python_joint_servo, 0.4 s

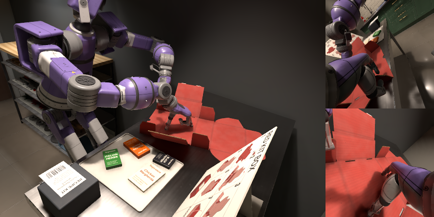R joints 102 23 -95 88 61 -47 32, 554 42 12, 0 0 -100, 73 68 0, 74, tips 15 -14 122, 15 106 123, 6 44 74, -10 40 66. L joints 77 65 -66 124 80 -53 -25, 409 141 40, 14 3 -99, -24 97 -1, 10, tips 17 -29 106, 17 -65 108, 6 -43 74, -10 -40 66. Torso joints 455. Base. Camera 818 -703 558, -37 78 -50, 89 46 5
right.servo_j([1.779, 0.399, -1.662, 1.534, 1.058, -0.821, 0.565])
right.gripper.move(0.074)
right.move_thumb(0.015, -0.014, 0.122)
right.move_index(0.015, 0.106, 0.123)
right.move_middle(0.006, 0.044, 0.074)
right.move_ring(-0.010, 0.040, 0.066)
left.servo_j([1.344, 1.139, -1.149, 2.173, 1.404, -0.924, -0.437])
left.gripper.move(0.010)
left.move_thumb(0.017, -0.029, 0.106)
left.move_index(0.017, -0.065, 0.108)
left.move_middle(0.006, -0.043, 0.074)
left.move_ring(-0.010, -0.040, 0.066)
torso.move(0.455)
base.move(0.000, 0.000, 0.000)

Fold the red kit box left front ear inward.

right.servo_j([1.755, 0.395, -1.673, 1.518, 1.037, -0.801, 0.567])
right.gripper.move(0.059)
right.move_thumb(0.016, -0.008, 0.123)
right.move_index(0.017, 0.105, 0.124)
right.move_ring(-0.010, 0.041, 0.066)
left.servo_j([1.348, 1.136, -1.148, 2.166, 1.411, -0.927, -0.442])
left.gripper.move(0.002)
left.move_thumb(0.017, -0.032, 0.106)
left.move_index(0.019, -0.056, 0.108)
left.move_middle(0.006, -0.044, 0.074)
left.move_ring(-0.010, -0.040, 0.065)
